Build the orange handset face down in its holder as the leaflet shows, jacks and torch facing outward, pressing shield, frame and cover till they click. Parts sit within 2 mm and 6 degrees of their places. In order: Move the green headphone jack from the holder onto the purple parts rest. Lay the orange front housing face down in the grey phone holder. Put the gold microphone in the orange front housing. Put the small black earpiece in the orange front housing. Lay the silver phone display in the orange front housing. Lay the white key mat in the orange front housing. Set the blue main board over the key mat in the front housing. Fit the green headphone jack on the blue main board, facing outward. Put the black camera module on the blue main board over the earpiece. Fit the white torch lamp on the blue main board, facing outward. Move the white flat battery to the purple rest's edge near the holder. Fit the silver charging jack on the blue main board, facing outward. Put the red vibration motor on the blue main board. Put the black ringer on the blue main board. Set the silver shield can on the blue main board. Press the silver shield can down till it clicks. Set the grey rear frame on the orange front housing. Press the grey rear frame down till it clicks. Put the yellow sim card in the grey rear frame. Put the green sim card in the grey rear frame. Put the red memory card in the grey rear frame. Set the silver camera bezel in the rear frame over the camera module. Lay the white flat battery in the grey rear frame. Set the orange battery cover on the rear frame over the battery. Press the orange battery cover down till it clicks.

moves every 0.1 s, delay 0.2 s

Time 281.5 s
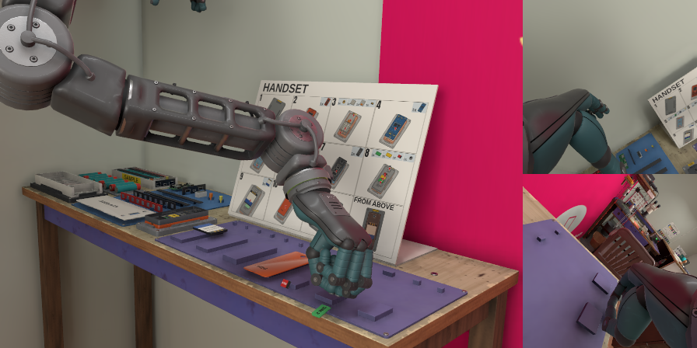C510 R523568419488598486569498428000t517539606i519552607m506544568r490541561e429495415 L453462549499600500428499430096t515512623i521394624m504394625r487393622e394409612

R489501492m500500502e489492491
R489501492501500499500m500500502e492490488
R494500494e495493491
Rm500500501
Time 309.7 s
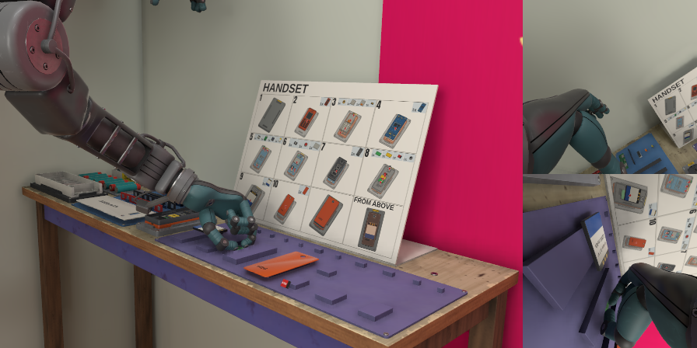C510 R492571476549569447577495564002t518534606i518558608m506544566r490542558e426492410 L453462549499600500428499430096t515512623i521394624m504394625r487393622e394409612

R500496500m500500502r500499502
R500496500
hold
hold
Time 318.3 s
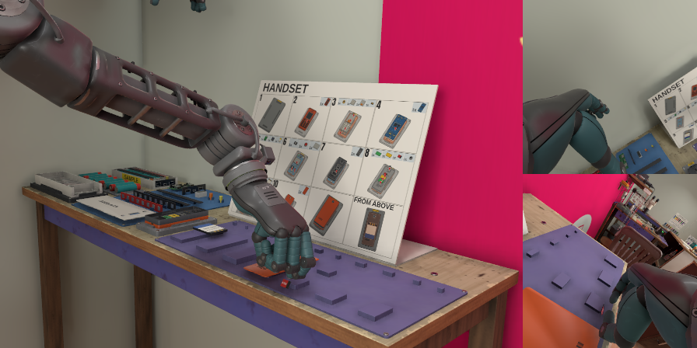C510 R507568436502600500569499427006t518532606i518562608m506543574r490540566e424483399 L453462549499600500428499430096t515512623i521394624m504394625r487393622e394409612

R503509503
R501506502
R500503500
hold
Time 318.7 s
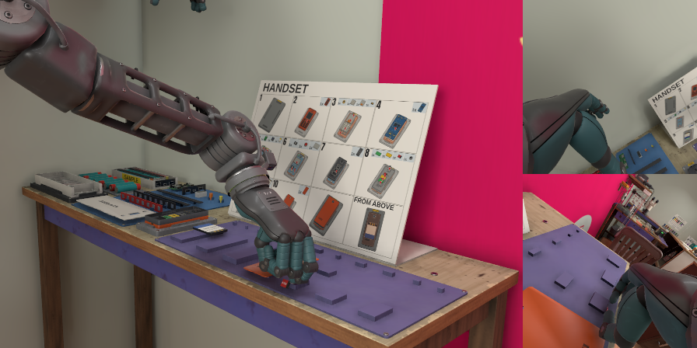C510 R508571436503600499569498427006t518532606i518562608m506543574r490540566e425484401 L453462549499600500428499430096t515512623i521394624m504394625r487393622e394409612

hold
Rt500505500i500496500
hold
Ri500495500
Rt500498500i500499500
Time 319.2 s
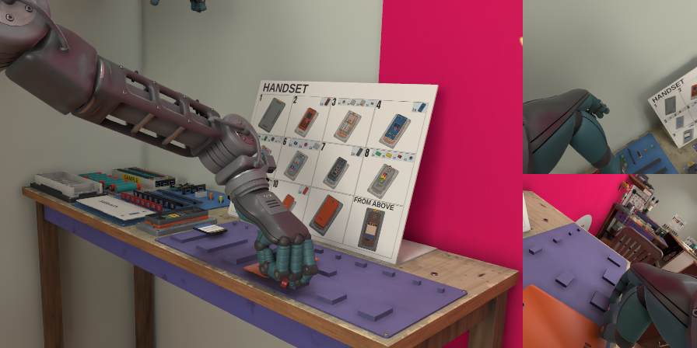C510 R508571436503600499569498427005t518533606i518561608m506543574r490540566e425485401 L453462549499600500428499430096t515512623i521394624m504394625r487393622e394409612

R500501501t500500499i500498499m500500499r500500499
Rt501501498i501497498m500500497r500500497
Rt500502499
Rm500500497r500500497
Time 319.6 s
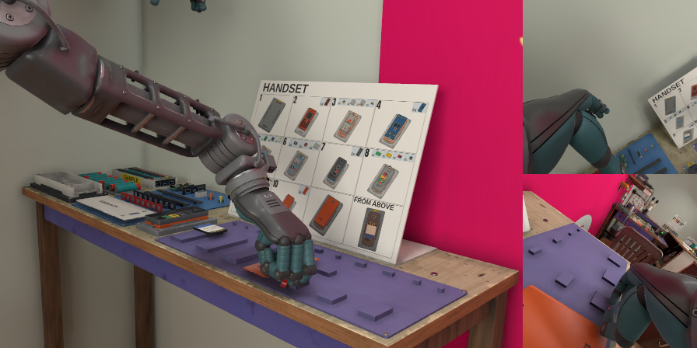C510 R508571436503600499569498427002t517534606i518559608m506543574r490540566e425485401 L453462549499600500428499430096t515512623i521394624m504394625r487393622e394409612

Rm500500497r500500497
Rt500503499m500500497
Rm500500497r500501498
Rm500501498
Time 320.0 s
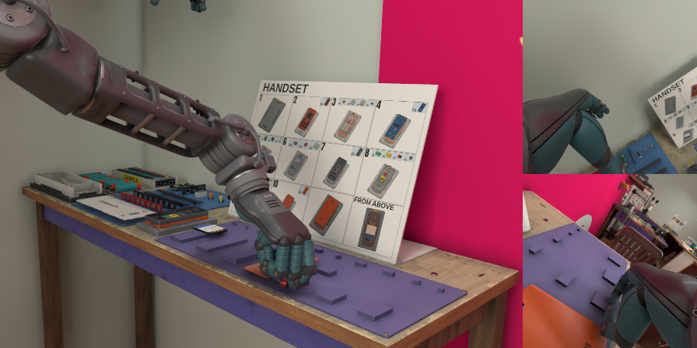C510 R508571436503600499569498427002t517534606i519559607m507543570r490540562e425485401 L453462549499600500428499430096t515512623i521394624m504394625r487393622e394409612

hold
R500500500
R500499500
R500498500
R501497500
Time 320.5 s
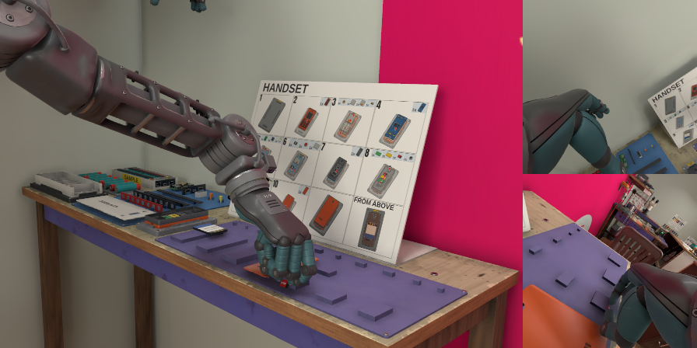C510 R508571436503600499569498427002t517534606i519559607m507544567r490541560e425485401 L453462549499600500428499430096t515512623i521394624m504394625r487393622e394409612

R501496500
R500496500
R499497500
hold
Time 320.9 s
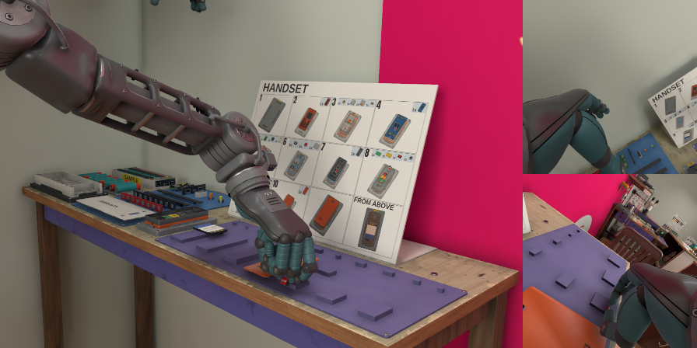C510 R508570436503600499569498427002t517534606i519559607m507544567r490541560e425484401 L453462549499600500428499430096t515512623i521394624m504394625r487393622e394409612

hold
hold
R501498503
R501496508
R500495514
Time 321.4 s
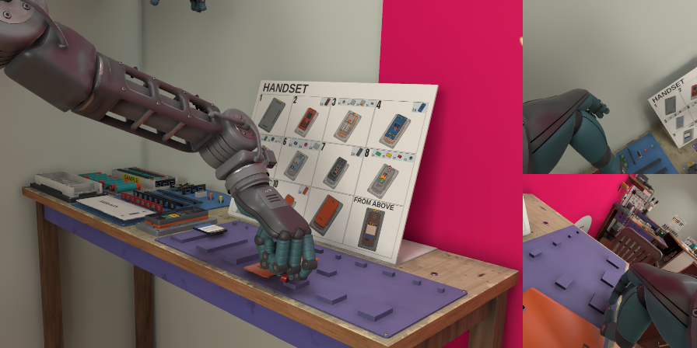C510 R508569436503600499569498427002t517534606i519559607m507544567r490541560e425484401 L453462549499600500428499430096t515512623i521394624m504394625r487393622e394409612

R497496519e503505505
R493497523
R490498527
R487498530
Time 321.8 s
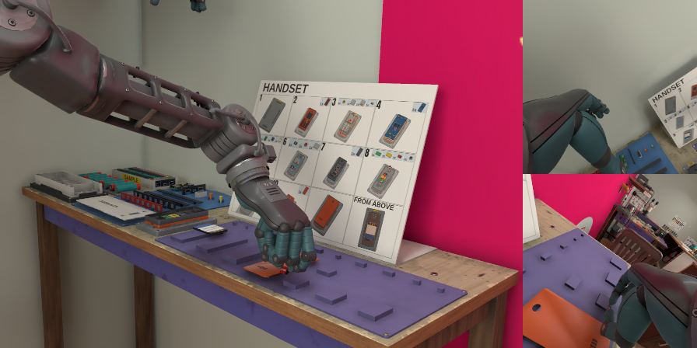C510 R508568441503600499569498427002t517534606i519559607m507544567r490541560e426486402 L453462549499600500428499430096t515512623i521394624m504394625r487393622e394409612

R484499531499500501500
R483499530e497510514
R482500530e497509513
R482500529e496508514
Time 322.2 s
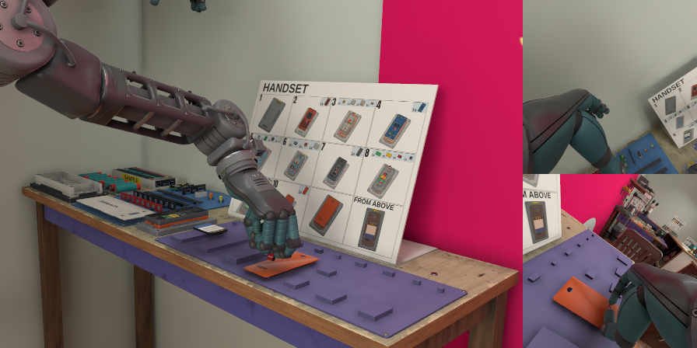C510 R503567453503600499569497427002t517534606i519559607m507544567r490541560e424490408 L453462549499600500428499430096t515512623i521394624m504394625r487393622e394409612

R480500529500499501500
R480499529
R480499529e502507512
R480499528e510507508
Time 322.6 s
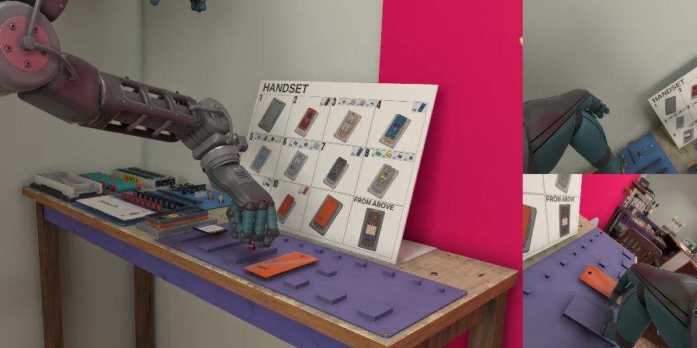C510 R495566465502600498569497428002t517534606i519559607m507544567r490541560e422493414 L453462549499600500429499430096t515512623i521394624m504394625r487393622e394409612

R481499527499500501500e507507511
R480499527e504508514
R480499529e508508513
R481498528e507508514
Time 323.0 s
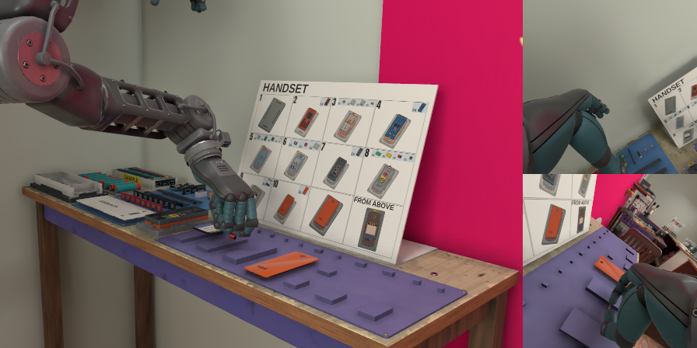C510 R486566476501600498569497428002t517534606i519559607m507544567r490541560e424496418 L453462548499600500428499430096t515512623i521394624m504394625r487393622e394409612

R481497527e501507518
R479497528500500501500
R480497528499500501500t502503499i500497500r500501499
R481497529
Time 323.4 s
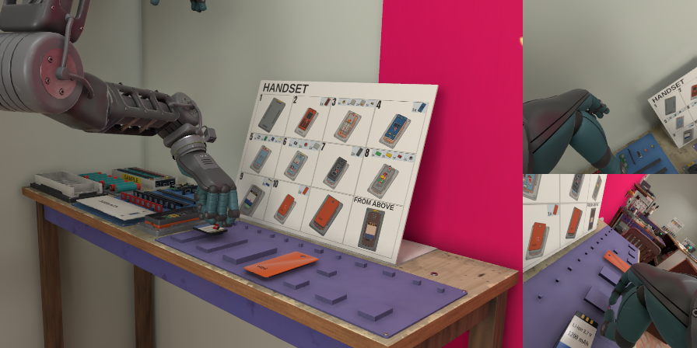C510 R478565488501600497569498428002t517534606i519559607m507544567r490541560e425499425 L453462549499600500428499430096t515512623i521394624m504394625r487393622e394409612

R481497529
R481497529
R481499528500500501500e497505523
R483500527
